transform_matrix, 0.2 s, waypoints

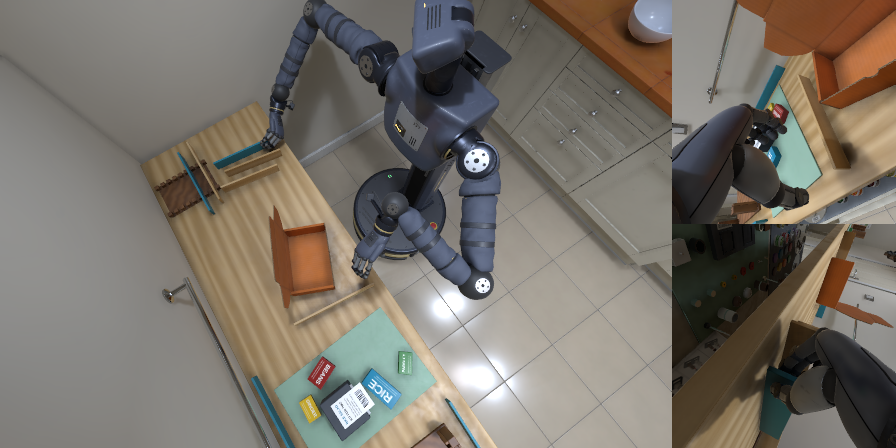R 473 -444 822, 87 -7 -49, 2 99 -10, 3, tips 16 38 124, 20 57 126, 4 55 125, -12 53 121, -27 52 109. L 446 247 996, 8 42 -90, -100 4 -7, 75, tips 15 -2 125, 21 -91 125, 4 -92 125, -13 -92 122, -27 -92 108. Base. Camera 610 376 1995, -14 -28 -95, -82 58 -5
right matrix: -0.493 0.021 0.870 0.473 -0.076 0.995 -0.067 -0.444 -0.867 -0.100 -0.489 0.822; gripper: 0.003; thumb: 0.016 0.038 0.124; index: 0.020 0.057 0.126; middle: 0.004 0.055 0.125; ring: -0.012 0.053 0.121; little: -0.027 0.052 0.109
left matrix: -0.007 -0.997 0.083 0.446 -0.907 0.041 0.420 0.247 -0.421 -0.073 -0.904 0.996; gripper: 0.075; thumb: 0.015 -0.002 0.125; index: 0.021 -0.091 0.125; middle: 0.004 -0.092 0.125; ring: -0.013 -0.092 0.122; little: -0.027 -0.092 0.108
base: 0.000 0.000 0.000

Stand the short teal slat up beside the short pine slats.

right matrix: -0.492 0.021 0.870 0.473 -0.075 0.995 -0.066 -0.444 -0.867 -0.098 -0.488 0.821; gripper: 0.005; thumb: 0.016 0.036 0.124; index: 0.021 0.059 0.126; middle: 0.004 0.057 0.125; ring: -0.012 0.056 0.121; little: -0.027 0.055 0.109
left index: 0.021 -0.092 0.125; little: -0.027 -0.094 0.107
